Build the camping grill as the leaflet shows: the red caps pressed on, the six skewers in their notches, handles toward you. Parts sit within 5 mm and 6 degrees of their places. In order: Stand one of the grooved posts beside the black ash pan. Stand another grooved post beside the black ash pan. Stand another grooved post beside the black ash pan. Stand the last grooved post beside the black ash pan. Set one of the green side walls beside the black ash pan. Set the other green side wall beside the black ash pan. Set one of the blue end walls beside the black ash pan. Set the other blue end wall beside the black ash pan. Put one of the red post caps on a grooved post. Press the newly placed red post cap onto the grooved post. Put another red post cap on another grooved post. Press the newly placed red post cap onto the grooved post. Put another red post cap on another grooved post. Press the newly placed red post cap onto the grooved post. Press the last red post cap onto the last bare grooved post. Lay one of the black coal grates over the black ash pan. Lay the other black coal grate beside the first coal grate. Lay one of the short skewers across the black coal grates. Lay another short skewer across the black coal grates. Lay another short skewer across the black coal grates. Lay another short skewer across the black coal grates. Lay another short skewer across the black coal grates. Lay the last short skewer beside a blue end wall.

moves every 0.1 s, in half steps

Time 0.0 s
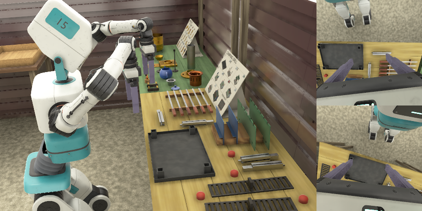C525 R470660587500600500474500597128e454606515 L485658662500600500474500597128e421604699

hold
R500496500 L500496500
R500486500e500486500 L500486500e500486500
R500472500e500470500 L500472500e500470500
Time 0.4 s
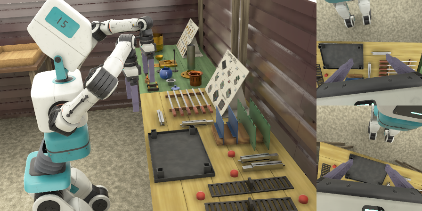C525 R470657587500600500474500597128e454604515 L485656662500600500474500597128e421603699

R500460500e500460500 L500460500e500460500
R500452500e499458502 L500452500e501458498
R500452500e499458502 L500452500e501458498
R500456500e499458502 L500456500e501458498
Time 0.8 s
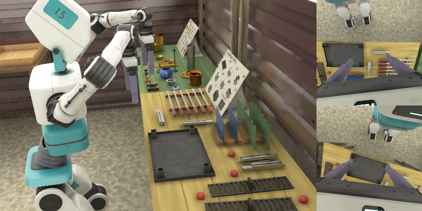C525 R470647587500600501474500597128e454595515 L485645662500600500474500597128e421594698

R500458500e500460500 L500458500e500460500
R500460500e500460500 L500460500e500460500
R500462500e500460500 L500462500e500460500
R500462500e500460500 L500460500e500460500
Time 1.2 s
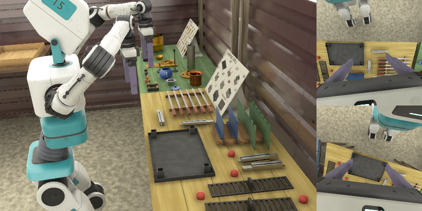C525 R470638587500600500474500597128e454586515 L485636662500600500474500597128e421585698

R500460500e500460500 L500460500e500460500
R500462500e500462500 L500464500e499460502
R500462500e500462500 L500462500e500462500
R500466500e501464498 L500464500e499462502
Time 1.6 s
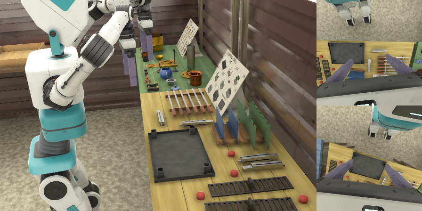C525 R470629587500600500474500597128e454577515 L485627662500600500474500597128e421576698

R500476500e502464496 L500476500e500464504
R500490500 L500490500
hold
hold
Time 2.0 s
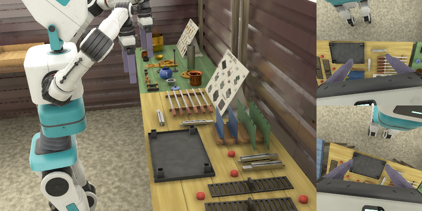C525 R470627587500600500474500597128e454573515 L485625662500600500474500597128e421571699

hold
hold
R502496510502504501460 L496492505500492500460
R505498522504512500460 L492490512501480498460
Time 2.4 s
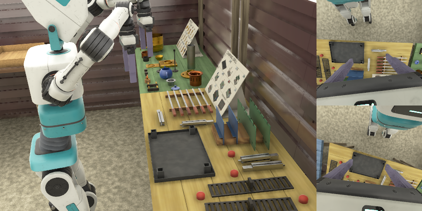C525 R470626588500600501476499597128e454573515 L484624662500600500472500596128e420571699

R511522540510522502460 L488504523500464496460
R516548557514530504460 L482520531500448496500
R520566572517538505460 L477530536500438496460e462492531
R523576580519542506464 L477534538500436496460e458492530
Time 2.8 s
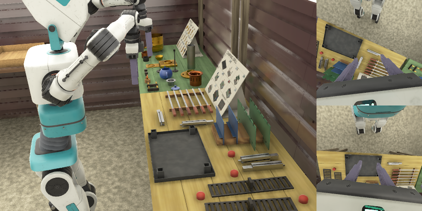C525 R474638602498599513502488599047e459574520 L480629670504600501434502575088e413570705

R524580585520544509500 L477534538498434495462e458496530
R525580588522546510500 L477534538496434494500e459500532
R525580588521546512500 L477534538496434494500e465514539
R525580588520544513500 L477534538496434494500e471528546
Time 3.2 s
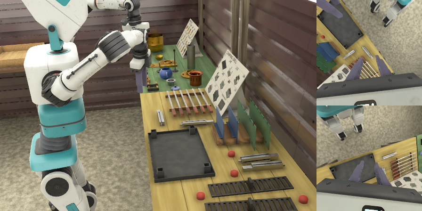C525 R479656621496596528537476590042e466578529 L475637678508600502406507533050e405571712

R527580586521544516500 L477534538496434494500e472528544
R525578586521544518500 L477534538496434494500e471528542
R525578586521544518500 L477532538494434493500e467530540
R525578588522542520500 L477534538494434493500e467534540
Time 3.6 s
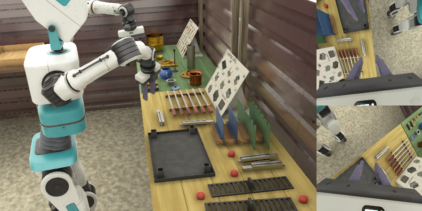C525 R485674641495590543568472568042e473586541 L470644687512599503402513483050e398577722

R525578588521542522500 L476534540494434493500e468536538
R527578586520542524500 L477534538492434492500e466542537
R525578586519540526500 L477534538491434491500e465544535
R525578586518538528500 L477534538490434493500e466546533
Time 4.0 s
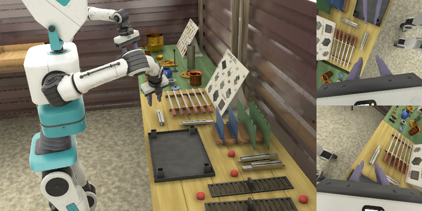C525 R490691660493582557590480540042e480601554 L464652695517598504424516436050e390586731

R525578586518538528500 L477534538490434493500e467548531
R526576584518536528500 L477534538491436491500
R521572571517530525500 L477534538491436491500
R516568553513522519500 L477532538488436492500e460552522
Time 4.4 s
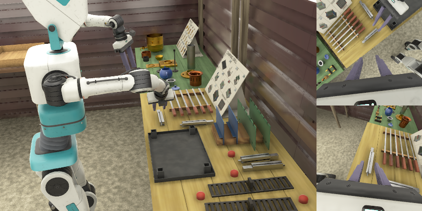C525 R495708676492573568599497515042e481624565 L459660704521598505466512407050e381597737

R512560532509514510500 L477532536488436492500
R505548513503506503500 L478530534488442492500
R501526503 L482522525492456494500
L488516517495470496500e482530505
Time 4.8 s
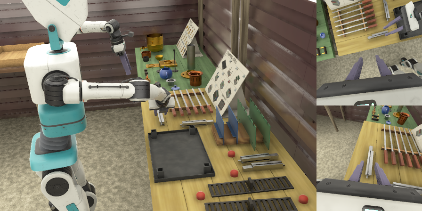C525 R496716679492571570599500511042e479635568 L455665710524597506502506400050e373607740

L496508509496484498500
L498502504
hold
hold
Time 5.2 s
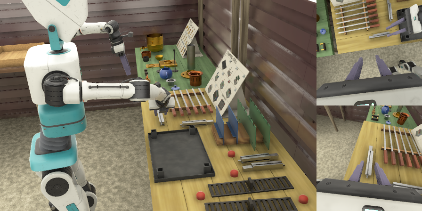C525 R496716679492571570599500511042e479635568 L454666711524597506509504400050e372610740

R504518502
R505538502502502501500
R502544501
R500542500500500500500
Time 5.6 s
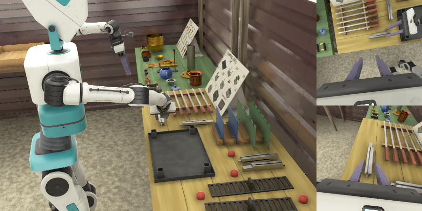C525 R497724679492570571599500511042e478641569 L455666711524597506509504400050e372610740

R499538502
R500532500
R501518498
hold
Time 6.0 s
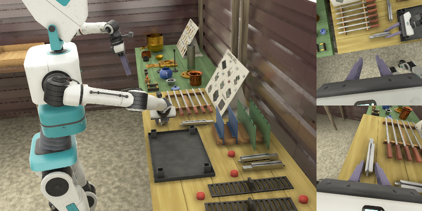C525 R497729679492571570599500511042e476647571 L455666711524597506509504400050e372610740

hold
R499500502500500500460
R500500500500500500460
R500500500500500500460
R502500501500500500466
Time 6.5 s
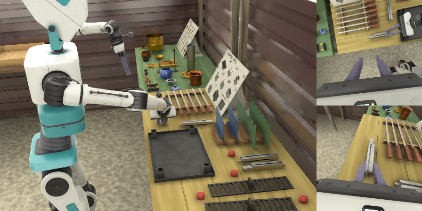C525 R497730679492571570599500511026e476647571 L454666711524597506509504400050e372610740

hold
R500500500
hold
hold
R500468500
